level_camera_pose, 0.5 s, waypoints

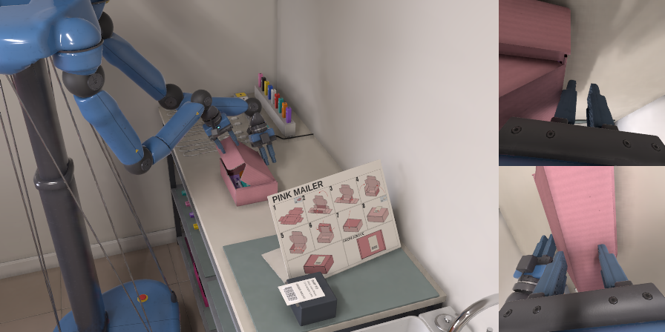R -98 1056 1786, 40 91 12, -87 42 -27, 48. L 56 1170 1855, 30 87 -39, 92 -15 36, 20. Base. Camera 1238, -1 54 84, 100 2 0
R476764697540591512413542473048 L514793714530587461592485536020 B500500500

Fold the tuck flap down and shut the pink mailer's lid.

R479772699540591512413542473047 L514793714530587460592485536020
